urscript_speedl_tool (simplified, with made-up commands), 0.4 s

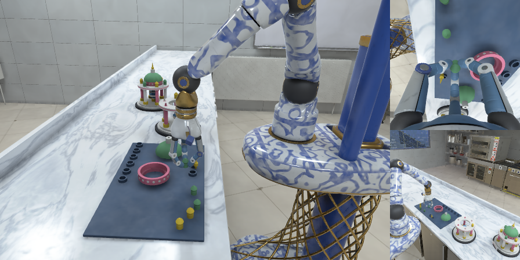R -19 419 692, 0 100 -1, -93 0 37, 13, tips 0 -14 146, 13 7 146, -12 7 146. Base. Camera 509, 1 41 91, 100 -2 0

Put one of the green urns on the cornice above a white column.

speedl(in_tool([-0.210, 0.083, -0.045, 0.00, 0.00, 0.00]), a=5)
rq_move(255)
set_thumb([0.000, 0.000, 0.000])
set_index([0.000, 0.000, 0.000])
set_middle([0.000, 0.000, 0.000])
set_base([0.000, 0.000, 0.000])
